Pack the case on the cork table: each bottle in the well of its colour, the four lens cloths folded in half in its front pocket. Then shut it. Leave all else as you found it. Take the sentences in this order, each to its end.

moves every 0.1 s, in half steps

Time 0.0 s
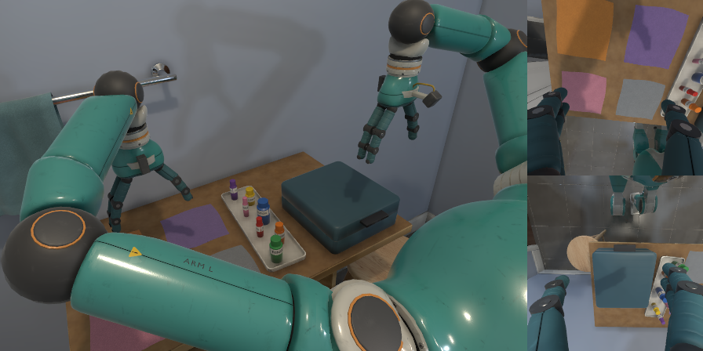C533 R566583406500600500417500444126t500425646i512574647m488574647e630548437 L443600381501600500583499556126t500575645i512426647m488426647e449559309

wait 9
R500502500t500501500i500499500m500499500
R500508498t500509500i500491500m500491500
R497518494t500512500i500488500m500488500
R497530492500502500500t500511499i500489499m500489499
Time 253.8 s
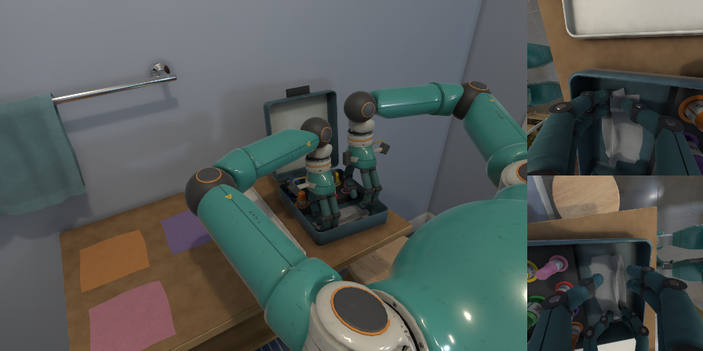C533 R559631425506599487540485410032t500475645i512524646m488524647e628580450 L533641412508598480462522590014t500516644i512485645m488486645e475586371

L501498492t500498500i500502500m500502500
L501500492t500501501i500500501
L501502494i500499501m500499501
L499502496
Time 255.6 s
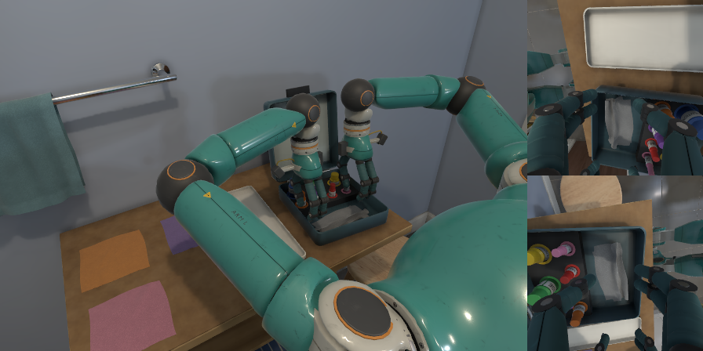C533 R554623423504599491539490409053t500464645i512535647m488535647e622577449 L521624407505599489460512591051t500535645i512467647m488466646e466577361

R472496488e471492498 L435500467504498501500
R470498486502498500500e465490497 L435500465505498503500i500499500
R470500486 L435500465505498503500
R470500486502498502500 L433498467505498503500
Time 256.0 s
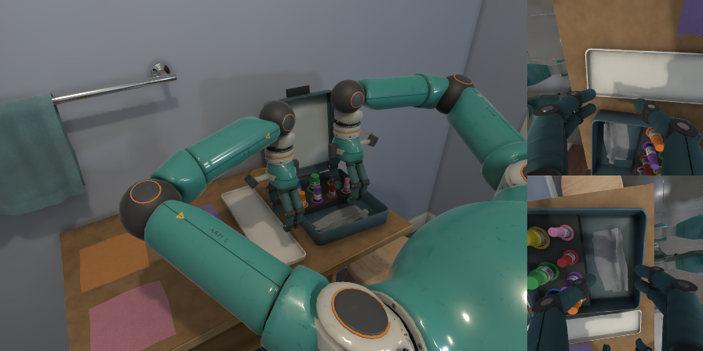C533 R547622421504600492540491409053t500464645i512535647m488535647e615576449 L506624400503600493458507591053t500536645i512465647m488465647e455578349

R470500486502498502500 L435500467505500503500
R470500486502498502500 L435500467505500503500
R470500486 L435500467505498503500
R470500486502498502500 L433500467505498503500e477494433
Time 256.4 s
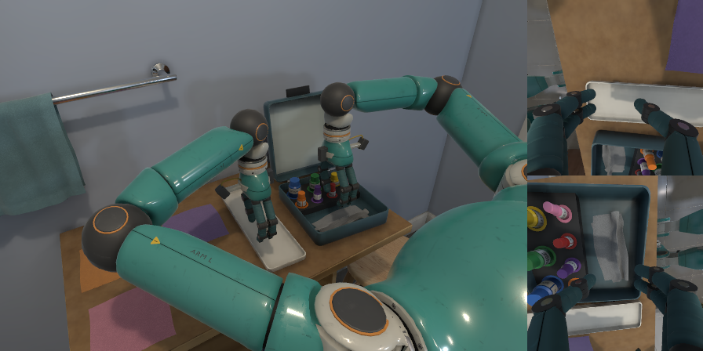C533 R541622418503600494541493409053t500464645i512535647m488535647e608575448 L491624392501600497457503590054t500536645i512465647m488465647e448578334

R470502486 L435500467506498503500
R470500486502498502500 L435500467
R470500486 L433502467505498503500
R468500488502498500500 L433500467505498503500
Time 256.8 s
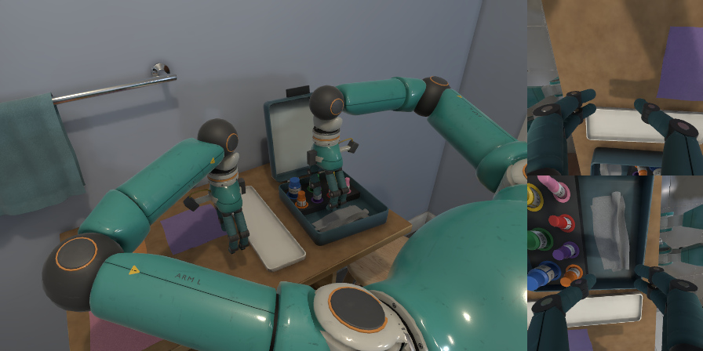C533 R534622415502600495543495410053t500464645i512535647m488535647e600575447 L477624385499600502456498590054t500536645i512465647m488465647e444578319

R470500486502498502500 L435502465505498503500
R470500486 L435508467505498503500
R470500486500498502500e470494488 L437514466505500503500
R470500486502498500500e472492488 L437518468505498503500
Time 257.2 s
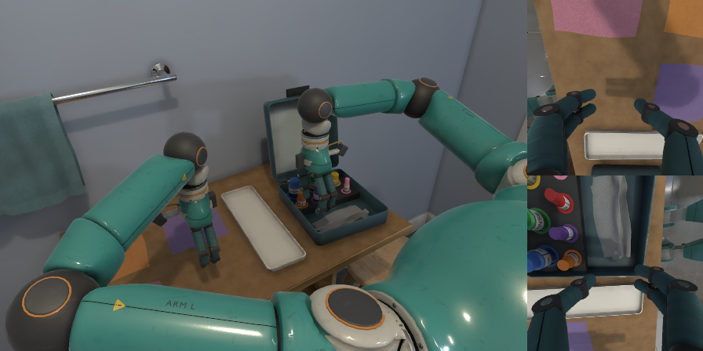C533 R527622412502600496544496410053t500464645i512535647m488535647e593575445 L462626378497600505455494589054t500536645i512465647m488465647e443578305

R470500486502498500500e470498488 L437518466506498501500
R470500486502498502500e470500488 L437520466504498501500
R470500486502498502500e470498486 L437520466505498503500
R470500488502498502500e472498486 L439522468505500503500
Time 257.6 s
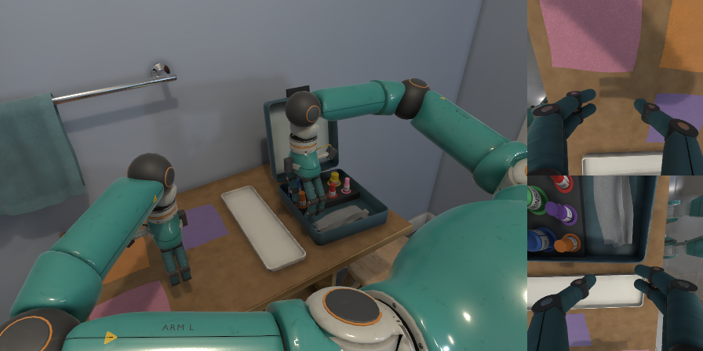C533 R520622409501600498545497411053t500464645i512535647m488535647e586574442 L448630371495599509454490588054t500536645i512465647m488465647e444578292

R470500488e472500486 L441522468505500503500
R472500488500498502500e474496485 L450526473
R476500489502498502500 L461528479502498502500
R481502493 L478530487
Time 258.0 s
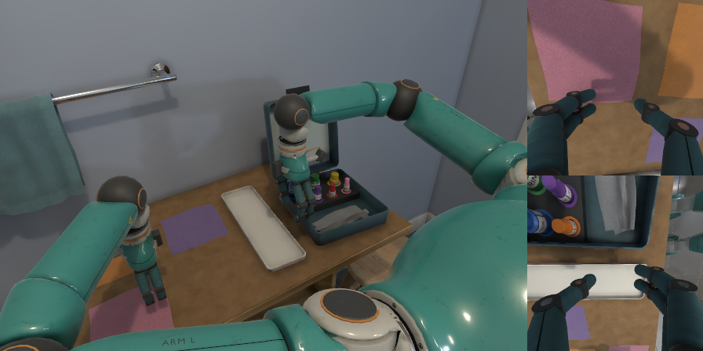C533 R514622406501600499546499411053t500464645i512535647m488535647e581573439 L437636365494599511454487588054t500536645i512465647m488465647e446577284

R487500494500498500500 L489526493
R494500497 L498516498
hold
hold
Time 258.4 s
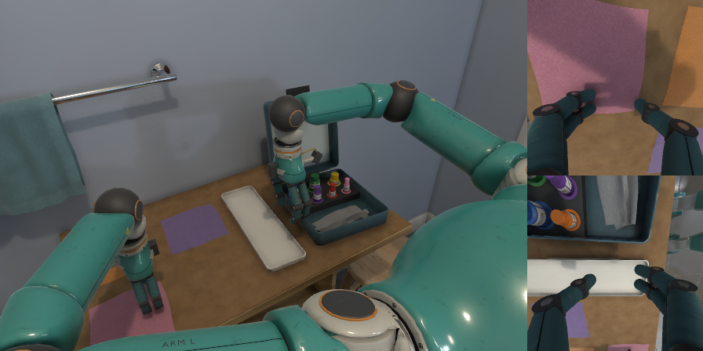C533 R512622405501600499547499412053t500464645i512535647m488535647e579574438 L436640364494599512454487588054t500536645i512465647m488465647e446577284

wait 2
L500502502
L500504502
L498504500
L498504500
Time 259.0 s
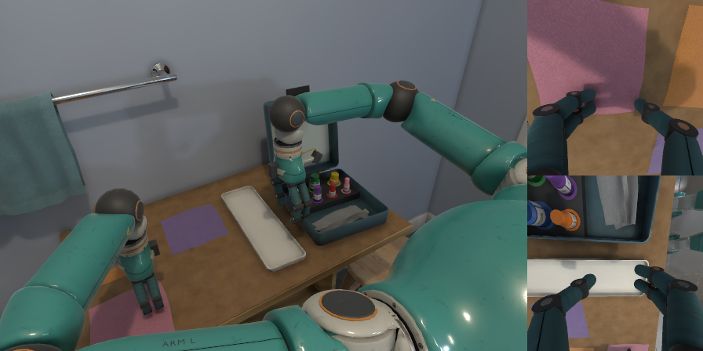C533 R512622405501600499547499412053t500464645i512535647m488535647e579574438 L436640364494599512454487588054t500536645i512465647m488465647e446578284

L500504500
L500504500
L500504500
L500504500
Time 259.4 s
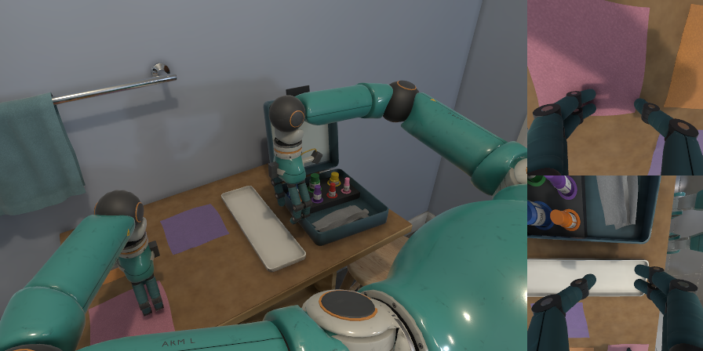C533 R512622405501600499547499412053t500464645i512535647m488535647e579574438 L435641364494599512454487588054t500536645i512465647m488465647e446578284

L500504500
L500506500
hold
L502504502
L505504505
L509504509
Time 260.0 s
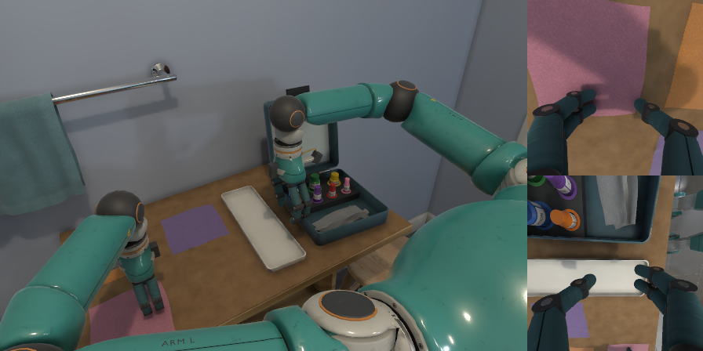C533 R512622405501600499547499412053t500464645i512535647m488535647e579574438 L436642365494599511454487588053t500536645i512465646m488465646e445578284

L514504510
L518504514
L521502517
L523502519i500499500
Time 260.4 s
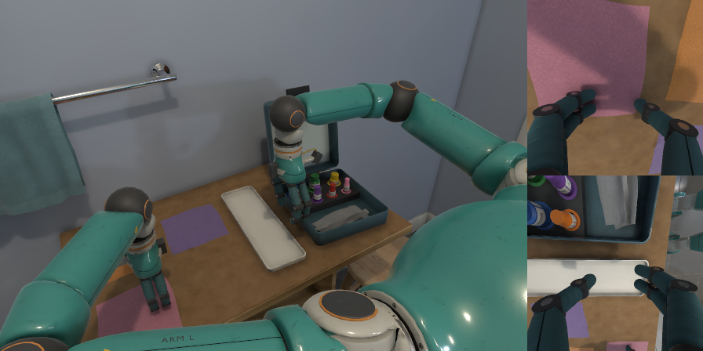C533 R512622405501600499547499412053t500464645i512535647m488535647e579574438 L439642367494599511454487588053t500536645i512465646m488465646e445579287

L523504519
L523504517
L523502519
L523502519
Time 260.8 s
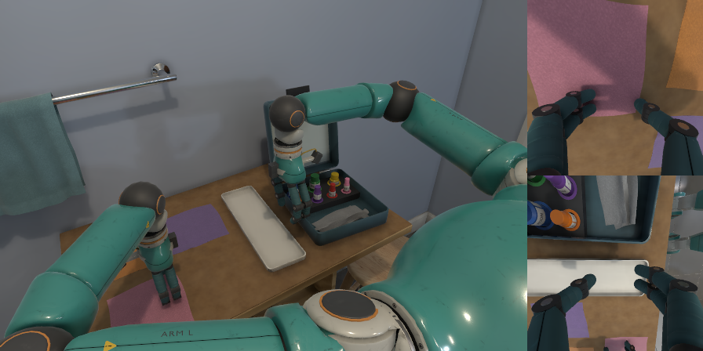C533 R512622405501600499547499412053t500464645i512535647m488535647e579574438 L444642371494599511454487588054t500536645i512465646m488465646e444580290

L523504519m500499500
L525504517
L525504517m500499501
L523502519502500500500
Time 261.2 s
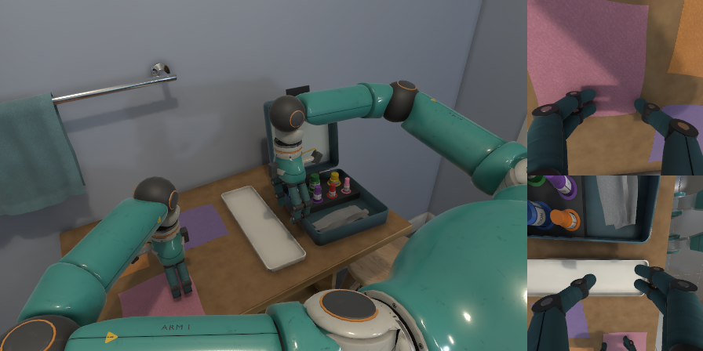C533 R512622405501600499547499412053t500464645i512535647m488535647e579574438 L448642374493599511454487588054t500536645i512465646m488465646e443581294

L523502519m500498501
L523504519
L523504519
L523504519
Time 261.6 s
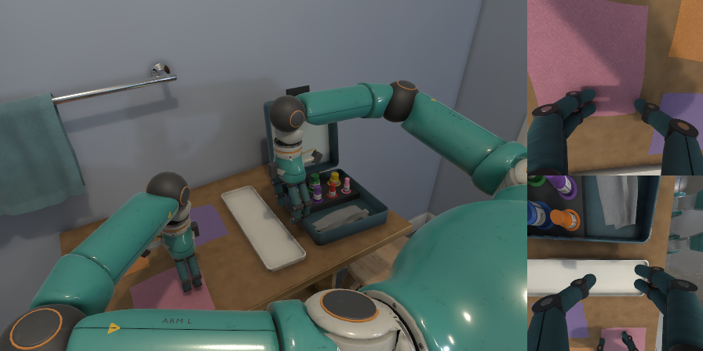C533 R512622405501600499547499412053t500464645i512535647m488535647e579574438 L453641378494599511454487588054t500536645i512465646m488465647e442582299

L523502517
L525502517
L523504517
L523504519
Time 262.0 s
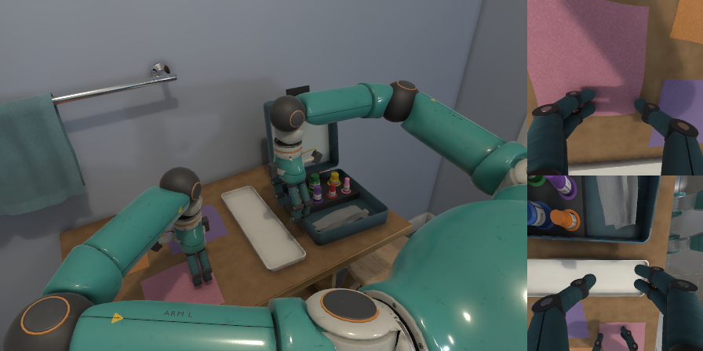C533 R512622405501600499547499412053t500464645i512535647m488535647e579574438 L458641382494599511454487588054t500536645i512465646m488465647e442584303

L523504519
L523504519
L523502517
L523504517
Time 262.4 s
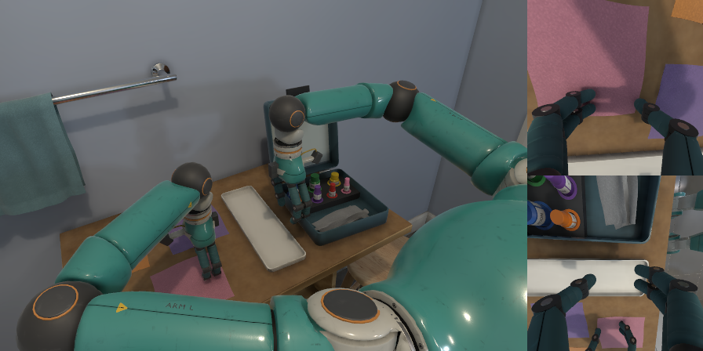C533 R512622405501600499547499412053t500464645i512535647m488535647e579574438 L462641385494599511454487588054t500536645i512465646m488465647e441585309

L523504519m500499500
L525502519
L523502519m500500501
L523504517
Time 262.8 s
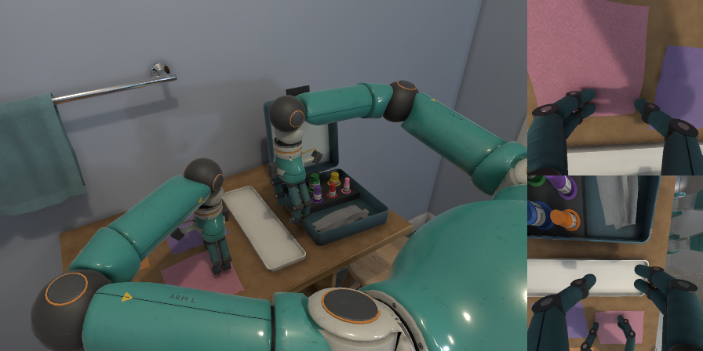C533 R512622405501600499547499412053t500464645i512535647m488535647e579574438 L467641389494599511454487588054t500536645i512465646m488464647e442586314

L523504517
L523504519
L523502519m500499500
L521504517
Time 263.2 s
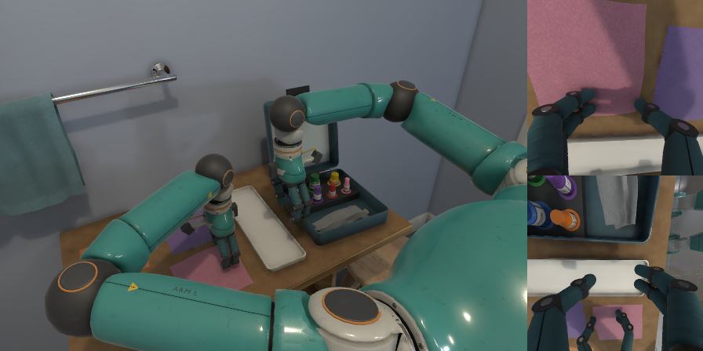C533 R512622405501600499547499412053t500464645i512535647m488535647e579574438 L472641393494599511454487588054t500536645i512465646m488465647e442587320

L516504514
L514502510
L511502509
L507504507i500501500
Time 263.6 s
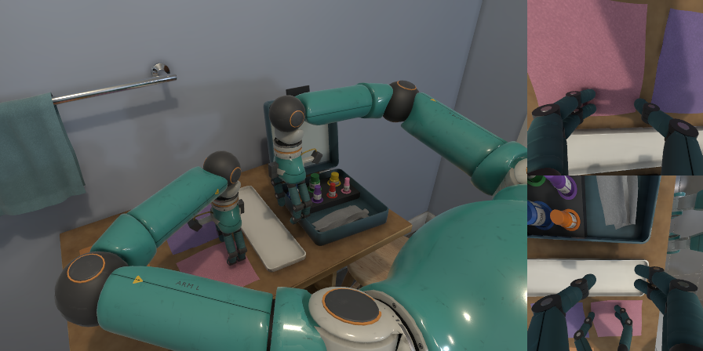C533 R512622405501600499547499412053t500464645i512535647m488535647e579574438 L475642395493599511454487588054t500536645i512465646m488465646e443588323

hold
hold
R494502497 L500496500
R485504492 L500490500m500499501
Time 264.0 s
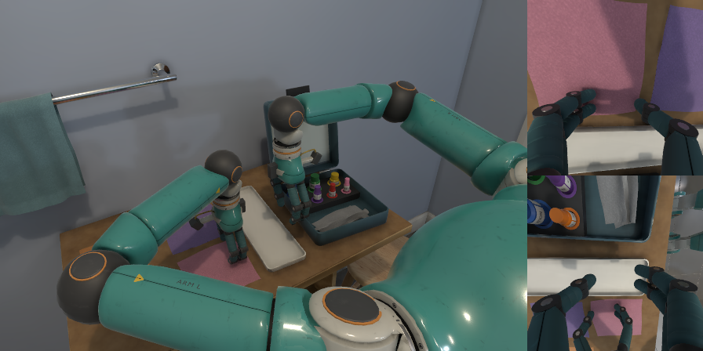C533 R511623405501600499547499412053t500464645i512535647m488535647e578574437 L475641395494599511454487588054t500536645i512465646m488465647e443588324

R476508487 L495486497
R472510486 L491484491500500498500
R467510482 L486488484498500498500m500501499
R465510483 L481494480496498499500
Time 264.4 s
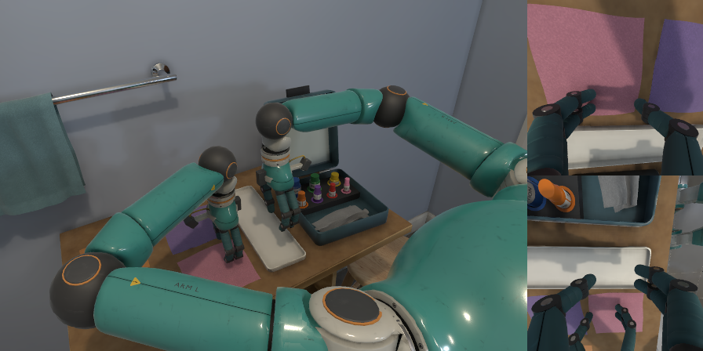C533 R505625401501600499547499412053t500464645i512535647m488535647e572575434 L473638393494599510454488588054t500536645i512465646m488465647e443586321

R465512483 L481498476495498497500
R465512483 L479498477495500497500
R465512483 L479498477496500499500
R465512483 L481500476494500499500
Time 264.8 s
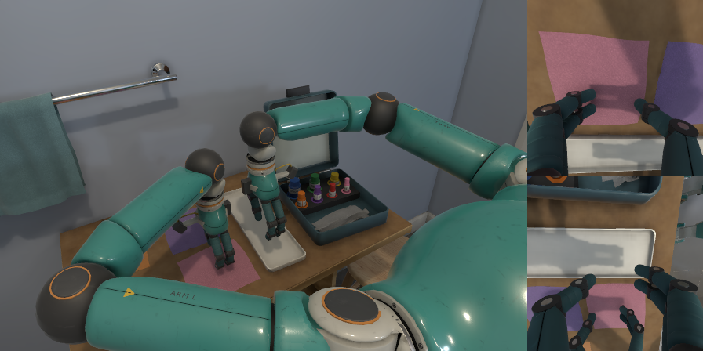C533 R497627398501600499547498412053t500464645i512535647m488535647e565577429 L468638388496600507453492588053t500536645i512465646m488465646e442586316

R465512483e472500472 L481500476494498497500
R465512481 L479498479495498497500
R465510481502498502500 L479498477496500499500
R467512482 L481498476496500499500
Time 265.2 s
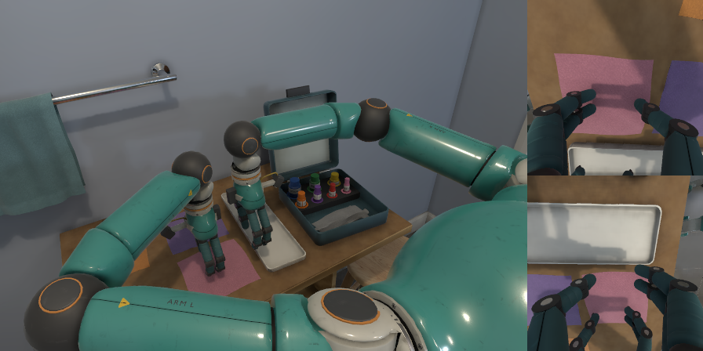C533 R489630394501600500548499412053t500464645i512535647m488535647e559578422 L464638383498600503452496588053t500536645i512465646m488465646e442585311

R470514484 L481498476495498497500
R472518484 L481500478495500497500
R476526487 L481504478496500499500
R483530490 L483506482496500499500
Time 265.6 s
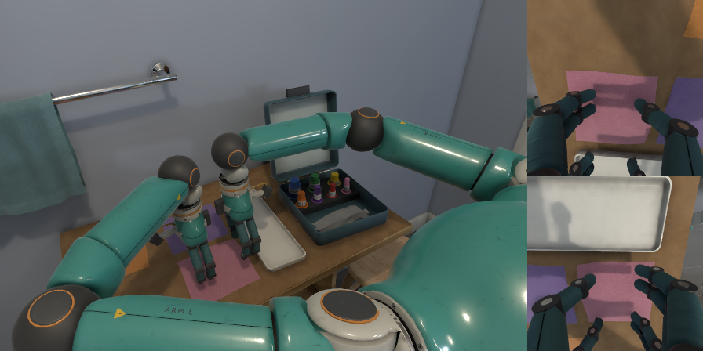C533 R483635391501600500548499412053t500464645i512535647m488535647e554580416 L460638378500600500452500588053t500536645i512465646m488465646e441584306

R487530492 L488512487
R491528493 L491518493
R493524495 L495518497
R495518497 L496512499
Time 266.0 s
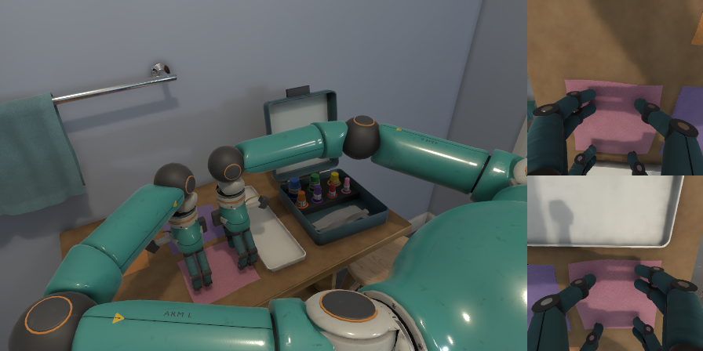C533 R481640389501600500548499412053t500464645i512535647m488535647e552584414 L458641376500600499452501588053t500536645i512465646m488465646e441585304

L498506498
R500502500
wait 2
R500502500 L500502500
R500506500 L500504500
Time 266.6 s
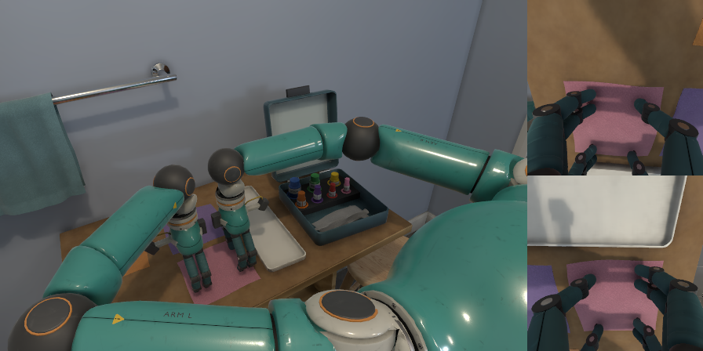C533 R481641389500600500548499412053t500464645i512535647m488535647e552585414 L458642376500600499452501588053t500536645i512465646m488465646e441585304

R500508500 L500508500
R500508500 L500508500
R500508500 L500508500
R500508500 L500510500i500499500
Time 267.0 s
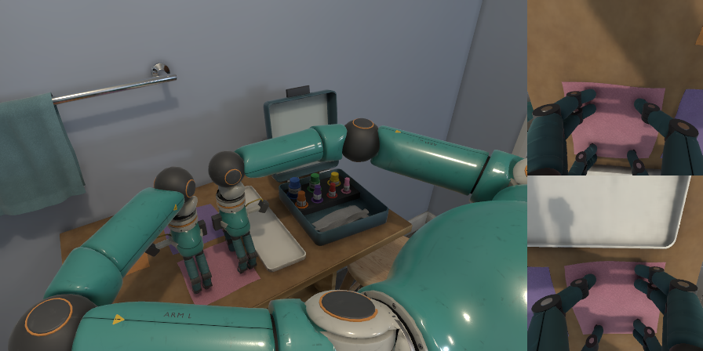C533 R481643389500600500548499412053t500464645i512535647m488535647e551586414 L458643376500600500452500588053t500536645i512466646m488465646e441586304

R500510500 Lm500500501
R498510500 L500508500i500499501
Lt500501500
Lm500499501
Rm500501500
hold
Li500498501
Rm500501501
Ri500501501
Rt500499500
Lm500498501
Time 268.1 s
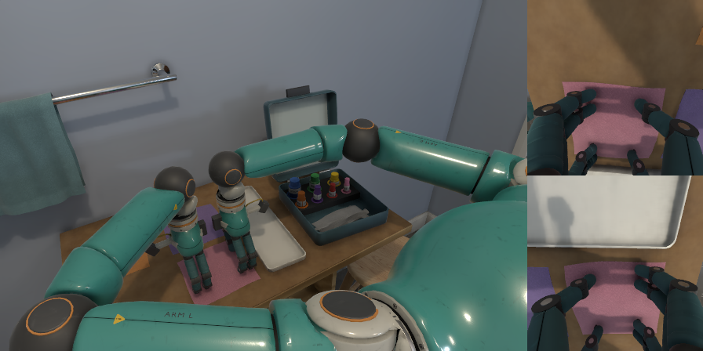C533 R481643389500600499548499412053t500464645i512535646m488535646e551586414 L458643376500600499452501588054t500536645i512466647m488466647e441586304

R500508498500500500500 Li500497501
R501508496 L502508498
R501508494t500499501m500502501 L503508495
R503508494 L505508493
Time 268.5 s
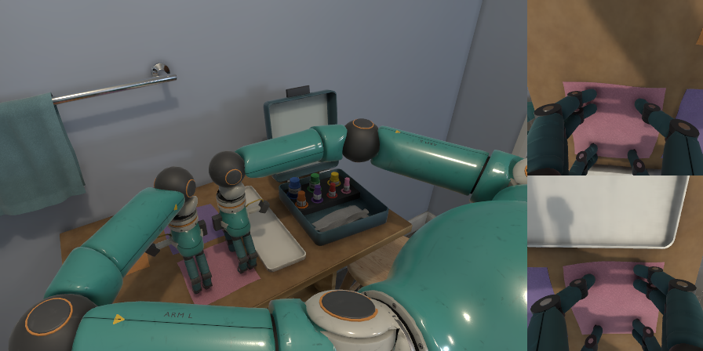C533 R482643389500600499548499412053t500463646i512533647m488533647e552586415 L458643376500600499452501588053t500536645i512467647m488467647e441586304

R503508494t500502500i500499500m500499500 L505508493t500498500i500501500m500501500
R503510494t500507499i500496500m500496500 L503508494t500494499i500504499m500504499
R503508492t500510498i500494499m500495499 L503506494t500491499i500506499m500505499
R503508494t500510498i500495499m500495499 L503506494t500491499m500505500
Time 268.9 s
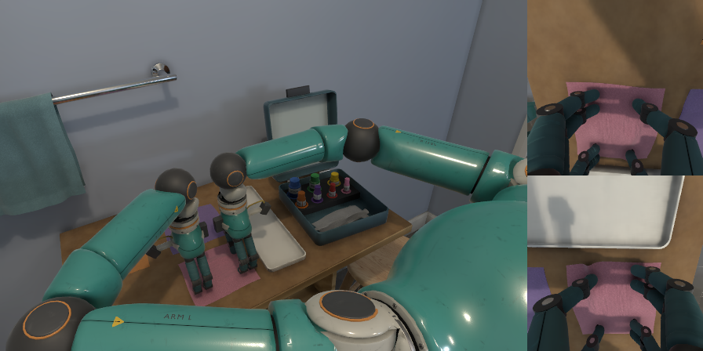C533 R482643387500600499548499412043t500468645i512529646m488528646e552586415 L459643375500600499452501588043t500532645i512471646m488471646e441585303

R501508496t500508499i500495500m500495500 L503506495t500492499i500505500m500505500
R501506496t500506500i500495500m500496500 L501506496t500494499i500505500m500505500
R501506496t500505500i500495500m500496500 L501506496t500494499i500505500m500505500
R502508498t500504500i500496500m500496500 L502508498t500497500
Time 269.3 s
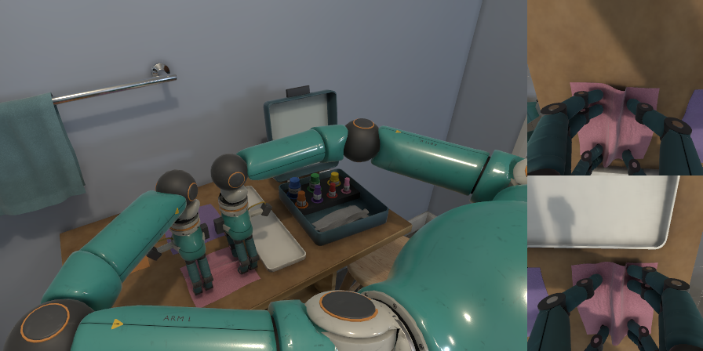C533 R483643387500600499548499412033t500474644i512524646m488524645e552586415 L459643373500600499452501588031t500524644i512476645m488476645e441585302

R501508496t500505499i500495500m500496500 L502506498t500496500i500504500m500504500
R501508496i500496500 L502506498t500498500m500503500
Rt500503500i500498500 Lt500500501i500502500m500501500
Rt500500501 Lm500501501
Ri500500501m500500501 L500506500t500501501i500500501m500500501
